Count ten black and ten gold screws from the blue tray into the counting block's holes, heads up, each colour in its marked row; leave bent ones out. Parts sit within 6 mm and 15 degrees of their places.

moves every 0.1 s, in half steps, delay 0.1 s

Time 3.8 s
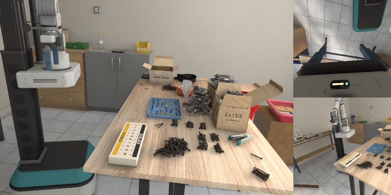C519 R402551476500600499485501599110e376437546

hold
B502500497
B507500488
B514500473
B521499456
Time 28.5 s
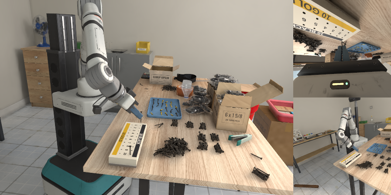C519 R497588439556574536447499585002e440491490

R495506502
R497510503
R499512502
R500514500
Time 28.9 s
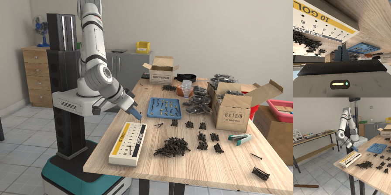C519 R496590439556574536447499585002e440491489

R500514500
R500518500
R500520500
R500520500
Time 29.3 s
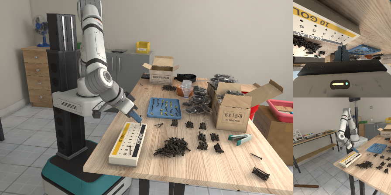C519 R496593439556574536447499585002e440493488

R500516500
hold
R500502500
hold
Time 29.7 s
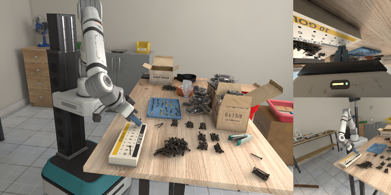C519 R496596439556574536447499585002e441494487

hold
R500500500500500500510
hold
hold
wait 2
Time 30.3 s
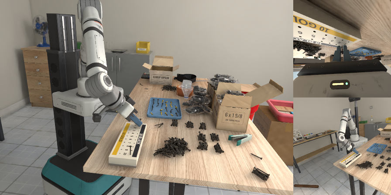C519 R496596439556574536447499585012e441494487

hold
R496490498497498501500
R490476493493496506500
R484462493484492511500
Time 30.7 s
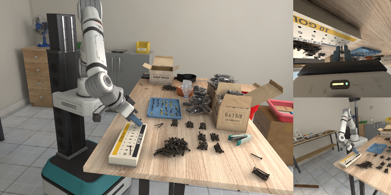C519 R496595439556575536446500584012e441494487

R483452495476486516500
R488454508470484518500
R495466526470484519500
R507486549470484519500
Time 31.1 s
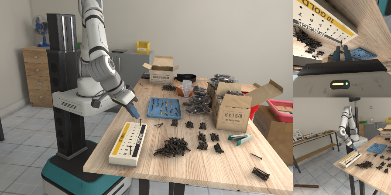C519 R493587438546584528439507579012e440487495

R516500568470484519500
R521508581470484519500
R523510587470484519500
R524510589470484519500
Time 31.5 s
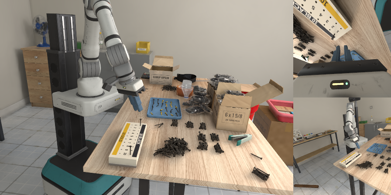C519 R496586451531594512429514569012e442477511

R524510589470484519500
R524510589469484521500
R524512589469484521500
R525512587470484519500
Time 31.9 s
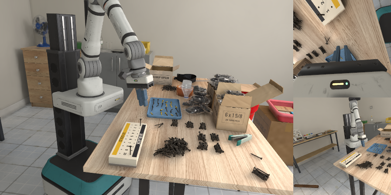C519 R500588469517598494420518557012e443471527

R523510587470484519500
R525510587470484519500
R525510587470484519500
R524510585470484519500
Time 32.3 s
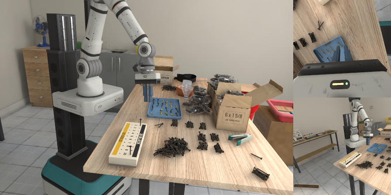C519 R505590488506596474411517543012e445469538

R522508579470484519500
R522508569468484519500
R519508556468484519500
R515510541470484519500
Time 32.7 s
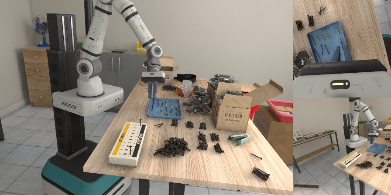C519 R510592504498588453405512528012e452470546

R509514528470484519500
R506516516473486517500
R504514506478488515500
R502508501485492509500
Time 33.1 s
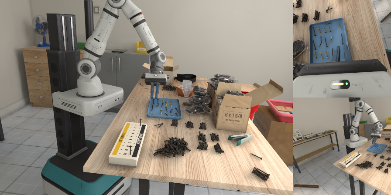C519 R512595511493576435401504515012e463475552

hold
hold
hold
hold
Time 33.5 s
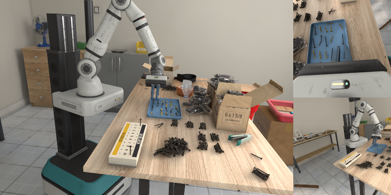C519 R512596511493571430401501512012e466476553

R498504490
R494508478
R493514466502500501500
R492518459
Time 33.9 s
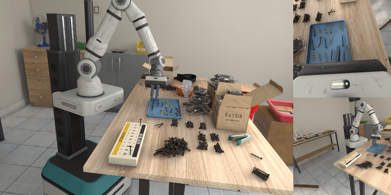C519 R512597508493571430401501512012e467477552

R493522460
R496522465
R497518477
R497514486
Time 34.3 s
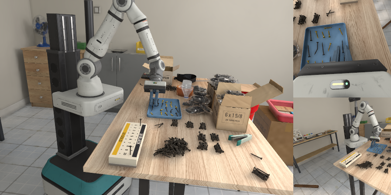C519 R511601500492571430401501512012e470478548

hold
R500504500
hold
R500500500500500500488
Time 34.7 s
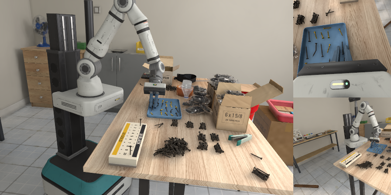C519 R510603499492571430401501512012e471479546

hold
hold
hold
hold
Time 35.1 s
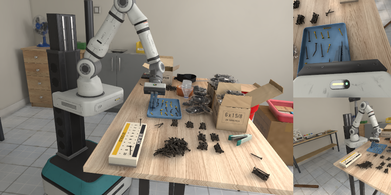C519 R510603499492571430401501512003e471479546

hold
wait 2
R500484500506502496500
R498466499512506492500
R496446494519512486500
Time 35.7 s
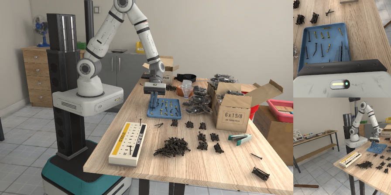C519 R511602500493572431401501512003e470479546

R495438487527514483500
R491442472530516482500
R485454459532516481500
R485470443532516481500
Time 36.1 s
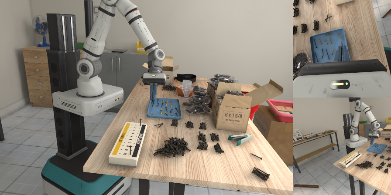C519 R509591497495584445403509522003e454471545

R482480431532516481500
R481488424530516482500
R482490422530516482500
R482490422530516481500
